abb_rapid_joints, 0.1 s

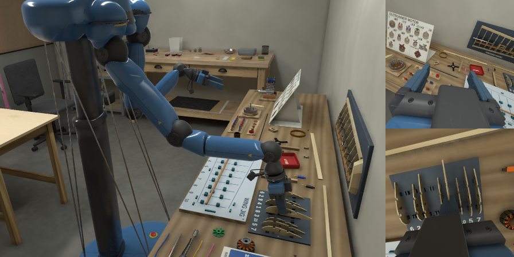R joints 15 34 57 0 -76 1, 671 -375 54, 25 -7 -97, -27 -96 0, 3. L joints 33 -15 144 34 -66 -28, 468 330 310, 94 0 -34, 0 -100 0, 94. Torso joints 732. Base. Camera 424 -1284 752, -6 92 -40, 100 6 -2
T_ROB_R: MoveAbsJ [15.1,34.5,57.2,-0.1,-76.5,0.6], vmax, fine, tool0;
T_ROB_R: g_MoveTo 2.6;
T_ROB_L: MoveAbsJ [32.9,-15.2,144.0,34.0,-66.3,-27.6], vmax, fine, tool0;
T_ROB_L: g_MoveTo 94.0;
Set_torso [732.0];
Set_base [0.0,0.0,0.0];

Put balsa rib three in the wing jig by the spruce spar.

T_ROB_R: MoveAbsJ [13.9,32.7,65.1,-0.4,-82.8,1.7], vmax, fine, tool0;
T_ROB_R: g_MoveTo 0.0;
Set_base [0.1,0.1,0.0];
